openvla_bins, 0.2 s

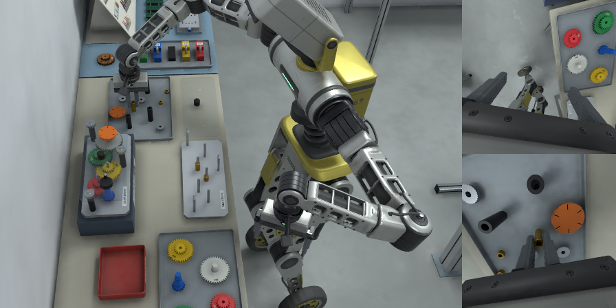R -337 -175 1938, -5 65 76, -99 5 -10, 15. L 122 211 1370, -5 65 76, -94 -28 18, 110. Base. Camera 2261, 5 -65 -76

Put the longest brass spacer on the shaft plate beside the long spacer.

128 128 127 128 128 128 0 128 128 128 128 128 128 255 128 128 128
